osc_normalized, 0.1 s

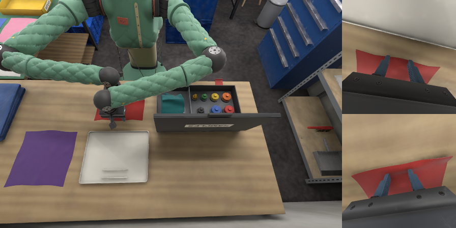R 662 -31 25, 3 0 -100, -1 100 0, 48. L 772 -29 32, -3 0 -100, 1 -100 0, 48. Base. Camera 1109 208 825, -42 5 -91, 2 100 4

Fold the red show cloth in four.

[0.002, 0.001, -0.019, 0.000, 0.000, 0.000, 0.13, -0.001, -0.001, -0.010, 0.000, 0.000, 0.000, 0.13, 0.000, 0.000, 0.000]
